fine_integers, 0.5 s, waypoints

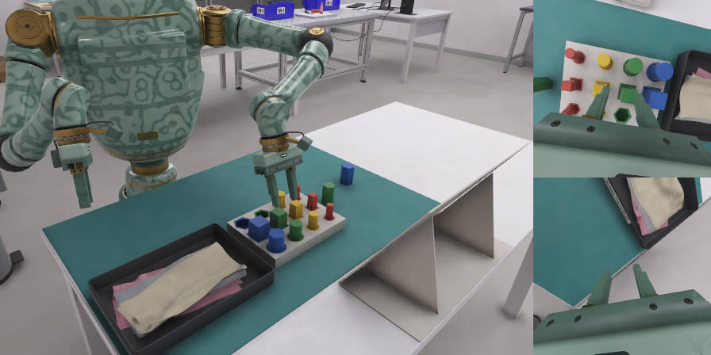R 496 -159 906, 34 0 -94, 94 0 34, 39. L 550 274 854, 29 9 -95, 32 -95 0, 44. Base. Camera 1296 -50 1367, -82 30 -49, 34 94 1
49604,-15895,90608,20387,20331,3586,3923,54995,27448,85430,-30200,-4899,-4712,4449,0,0,0

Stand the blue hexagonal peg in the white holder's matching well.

49557,-15840,90646,20380,20325,3578,3923,46655,41647,85392,-31101,939,-4486,5151,-2,7,-1
